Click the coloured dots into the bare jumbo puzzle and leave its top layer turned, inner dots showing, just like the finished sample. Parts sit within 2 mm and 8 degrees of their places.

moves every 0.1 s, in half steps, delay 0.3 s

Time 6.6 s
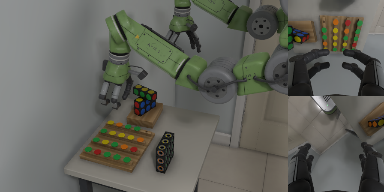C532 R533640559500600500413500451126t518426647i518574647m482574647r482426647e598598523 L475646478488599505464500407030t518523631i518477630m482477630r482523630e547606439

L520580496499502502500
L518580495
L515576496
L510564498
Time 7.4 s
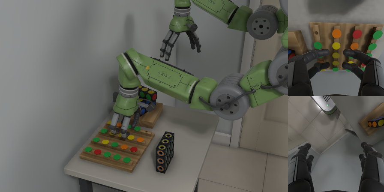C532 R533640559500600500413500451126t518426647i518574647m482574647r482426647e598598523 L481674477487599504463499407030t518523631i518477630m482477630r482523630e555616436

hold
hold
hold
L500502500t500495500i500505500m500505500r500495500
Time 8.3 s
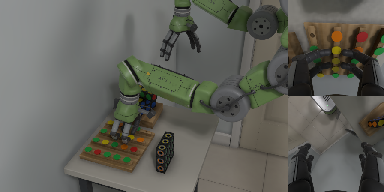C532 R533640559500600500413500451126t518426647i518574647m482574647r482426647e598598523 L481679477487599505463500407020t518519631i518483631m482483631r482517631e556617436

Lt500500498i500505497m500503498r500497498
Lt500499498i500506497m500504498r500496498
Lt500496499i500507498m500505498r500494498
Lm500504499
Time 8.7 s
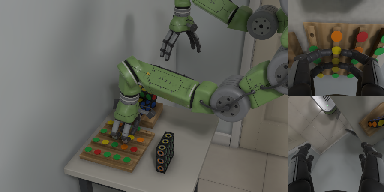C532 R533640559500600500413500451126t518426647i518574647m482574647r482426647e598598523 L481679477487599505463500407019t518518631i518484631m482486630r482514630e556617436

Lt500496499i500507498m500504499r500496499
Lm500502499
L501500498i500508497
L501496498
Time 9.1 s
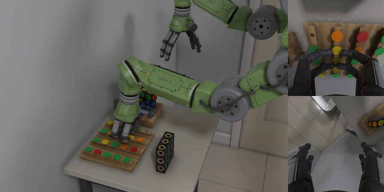C532 R533640559500600500413500451126t518426647i518574647m482574647r482426647e598598523 L481679477487599505463499407017t518518630i518485631m482491628r482509628e556617436

L501484498
L502466496t500497498i500506497m500499501r500501501
L507442494
L516424490t500498498i500504498m500498501r500503501
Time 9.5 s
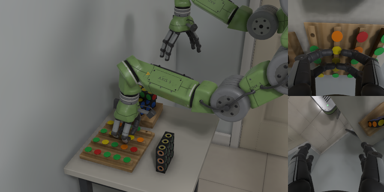C532 R533640559500600500413500451126t518426647i518574647m482574647r482426647e598598523 L481679477487599504463499407017t518518631i518485631m482492628r482507628e556617436

L534414483m500498501
L553412471
L569422461t500497499r500500499
L576438456t500496498i500505497m500501499r500498499
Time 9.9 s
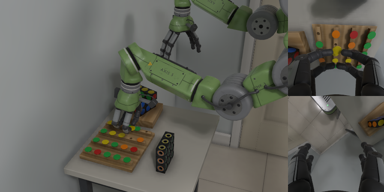C532 R533640559500600500413500451126t518426647i518574647m482574647r482426647e598598523 L483666476487599505463500407017t518518631i518486631m482491629r482509629e557616435

L579466453t500495498i500506497m500502499e563502459
L578490455e565508459
L569516461501500498500m500502499e561512462
Re499498502 L554532470r500499500e553516467
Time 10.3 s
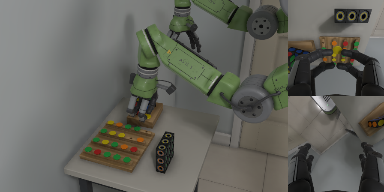C532 R533640559500600500413500451126t518426647i518574647m482574647r482426647e598598523 L497651468486599505463500407017t518518631i518486631m482490629r482509628e567614429

L533536480m500499500r500500501
L516530490t500497498i500503498m500497501r500502501
L506522496
L503514499m500498501
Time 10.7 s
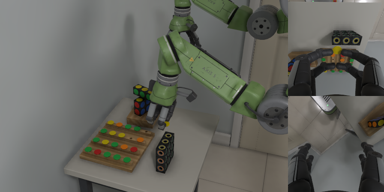C532 R533640559500600500413500451126t518426647i518574647m482574647r482426647e597598523 L510655461486599506463500407017t518518631i518486631m482492628r482508628e580616421

hold
hold
hold
L504502502495500502500
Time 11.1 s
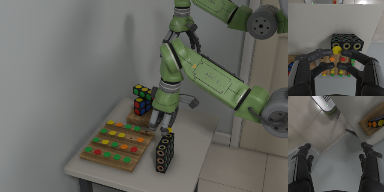C532 R533640559500600500413500451126t518426647i518574647m482574647r482426647e597598523 L511659461487599505463500407017t518518630i518485630m482489629r482510629e583618420

L503506503491500505500
L503514503491500505500
L504518502
L503516499497500501500
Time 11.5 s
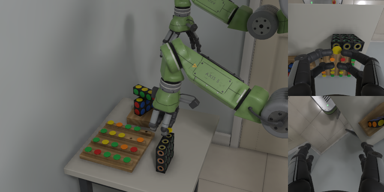C532 R533640559500600500413500451126t518426647i518574647m482574647r482426647e598598523 L511660461486599503463498407017t518518630i518485630m482489629r482510629e583618420

L501510498
hold
hold
hold
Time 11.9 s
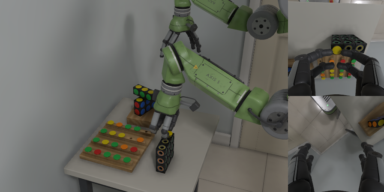C532 R533640559500600500413500451126t518426647i518574647m482574647r482426647e598598523 L511663461484599499463493407017t518518630i518485630m482489629r482510629e583619420

L503500499t500499499i500502499
Lt500501500i500501500
Li500499500m500499500r500501500
Lt500502500i500498500m500498500r500502500
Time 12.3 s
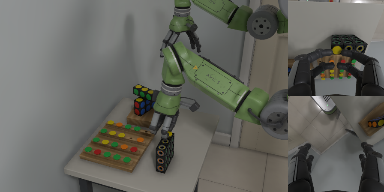C532 R533640559500600500413500451126t518426647i518574647m482574647r482426647e598598523 L511663461484599499463494407017t518518630i518485630m482489629r482510629e583619420

Lt500503500i500496500m500494500r500506500
Lt500506500i500492500m500490501r500511501
Lt500503500m500490501r500511501
L501496498m500493501
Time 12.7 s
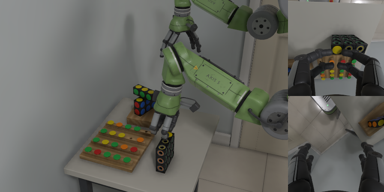C532 R533640559500600500413500451126t518426647i518574647m482574647r482426647e598598523 L511663461484599499463494407020t518520630i518484630m482488629r482511629e583619420

L497492492r500504501
L493492486502502501500
L491494481503502499500
L490498478
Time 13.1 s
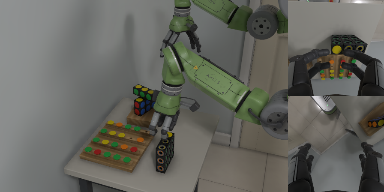C532 R533640559500600500413500451126t518426647i518574647m482574647r482426647e598598523 L511663461484599499463494407030t518523630i518477630m482478630r482522630e583619420

L491508485
L496516494
L501518498
L503518497
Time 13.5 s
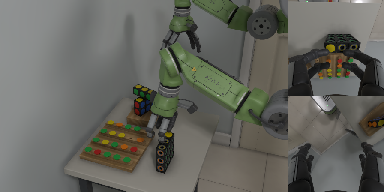C532 R533640559500600500413500451126t518426647i518574647m482574647r482426647e598598523 L509662457485599501462495408031t518523630i518477630m482477630r482523631e583619420

L503516497i500499503
Li500499504
Lt500500501i500498506
Li500497506
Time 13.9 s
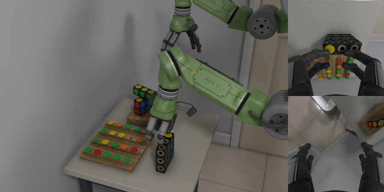C532 R533640559500600500413500451126t518426647i518574647m482574647r482426647e598598523 L508664458485599501462495408029t518523630i518478627m482477630r482523631e583620420

L503512495i500497507
L501504494i500496507
L501494494
L496484498i500495506
L491476505
L470472522i500498501
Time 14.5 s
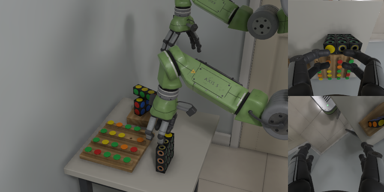C532 R533640559500600500413500451126t518426647i518574647m482574647r482426647e597598523 L508664458485599501462496408028t518523631i518479629m482477630r482523631e583620420

L448478536503500499500i500502497
L429488549i500503496
L418500555503500499500
L414518557504500500500
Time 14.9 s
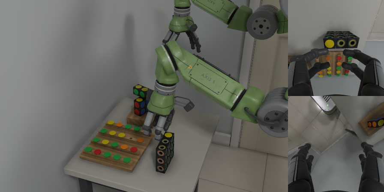C532 R533640559500600500413500451126t518426647i518574647m482574647r482426647e597598523 L505660459485599501462495408033t518523631i518474635m482477630r482523631e579618422

L414538557
L420556554504500500500
L432564548
L453562531
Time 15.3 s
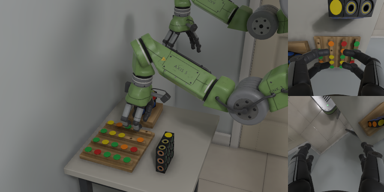C532 R533640559500600500413500451126t518426647i518574647m482574647r482426647e598598523 L489660470487599503462498407030t518523631i518477631m482477630r482523631e563616431

L475552515503500503500
L493536506
L500522500
hold
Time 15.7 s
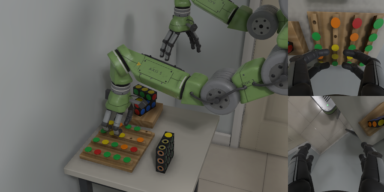C532 R532640559500600500413500451126t518426647i518574647m482574647r482426647e598598523 L474673479488599504462499407030t518523631i518477631m482477630r482523631e549614439

hold
L503500499
hold
Lt500497500i500503500m500502501r500497500
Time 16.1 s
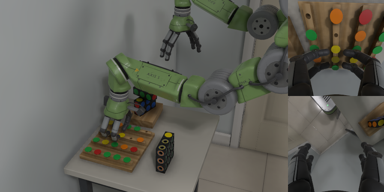C532 R533640559500600500413500451126t518426647i518574647m482574647r482426647e598598523 L472678480487599505462500407030t518523631i518477631m482477630r482523631e548615439

L502502501t500492500i500505500m500508501r500495500
L504506502t500490500i500505500m500507501r500495500
L504506500t500497500i500505500m500505500r500495500
Lt500503500i500505500m500504500r500495500
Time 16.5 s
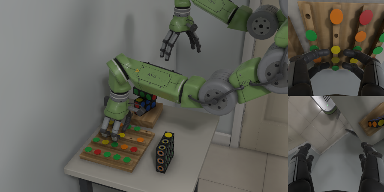C532 R533640559500600500413500451126t518426647i518574647m482574647r482426647e598598523 L473678480487599505462500407029t518523631i518478631m482477630r482523631e549615439

Lt500503499i500501499m500501499r500499499
Lt500500498i500503498m500504498r500498498
Lt500497498i500504497m500505497r500497497
Li500504498r500497498
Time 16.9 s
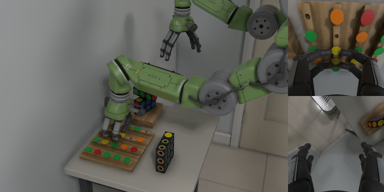C532 R533640559500600500413500451126t518426647i518574647m482574647r482426647e598598523 L473679480487599505462500407018t518517631i518483631m482484631r482516631e549615439

Lt500497500i500505499m500504499r500496500
Lt500496499i500506498m500503499r500497499
Lt500495499m500503499r500497500
L502498501i500507497r500497499
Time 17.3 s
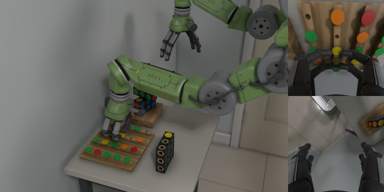C532 R533640559500600500413500451126t518426647i518574647m482574647r482426647e598598523 L473679480487599505462500407017t518518630i518485629m482489628r482513628e549615439

L502484501
L503464499
L508434493
L518416484
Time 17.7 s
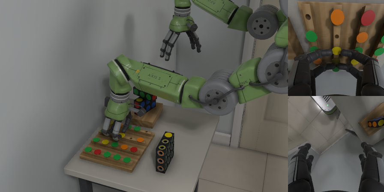C532 R533640559500600500413500451126t518426647i518574647m482574647r482426647e598598523 L473679480487599505462500407017t518517631i518485630m482492628r482510628e549615439

L541414468
L562426451
L576452440
L580476436
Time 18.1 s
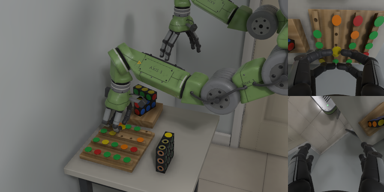C532 R533640559500600500413500451126t518426647i518574647m482574647r482426647e598598523 L475667479486599505462500407017t518517631i518485630m482493627r482509627e550613438

L584492433
L584498433
L577502438
L566506447
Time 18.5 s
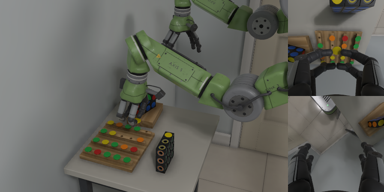C532 R533640559500600500413500451126t518426647i518574647m482574647r482426647e598598523 L489656469486599506462500407017t518517631i518485630m482493627r482509627e564615430

L548512463
L527514479
L510514492i500506498m500500501r500501501
L503510497t500497498i500504500m500498502r500503502
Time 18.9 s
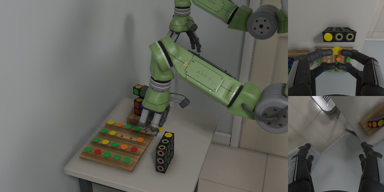C532 R533640559500600500413500451126t518426647i518574647m482574647r482426647e598598523 L505657457486599506462500407017t518517631i518485630m482493627r482509627e580616421

Lm500497502
Li500504499m500498501
hold
hold
